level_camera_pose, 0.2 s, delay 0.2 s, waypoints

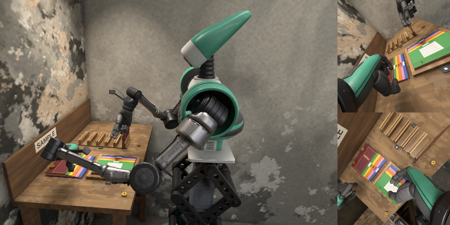R -235 479 944, -22 58 -78, -25 74 62, 22, tips 15 29 124, 23 65 125, 6 66 126, -10 41 66, -21 39 60. L -366 551 788, -3 96 26, 11 26 -96, 17, tips 17 -25 106, 17 -70 108, 6 -43 75, -10 -40 66, -21 -39 60. Base. Camera 1500, 2 35 94, 100 -6 0
R441620486478558422475574562022t500500500i500500500m500500500r500500500l500500500 L408638447497596526511526404017t500500500i500500500m500500500r500500500l500500500 B500500500

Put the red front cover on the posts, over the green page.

R441621488481558421470573561022m500499500 Lt499500499i500499500
